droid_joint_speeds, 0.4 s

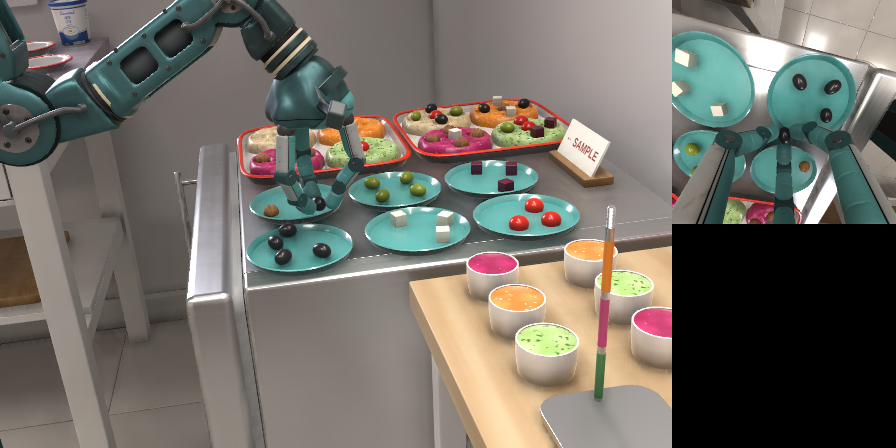R joints -14 7 114 -11 -82 -165, 460 71 901, 0 0 -100, -100 6 0, 15, tips 0 -15 153, 14 8 152, -14 8 152. Torso joints 727. Base. Camera 601 -752 1235, -14 90 -41, 99 11 -8

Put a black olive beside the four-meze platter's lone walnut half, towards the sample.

[-0.54, 0.27, -0.30, -0.19, -0.03, 0.29, 1.00, 0.000, 0.000, 0.000, 0.000, 0.000, 0.000, 0.000, 0.000, 0.000, 0.000, 0.000, 0.000, 0.000]
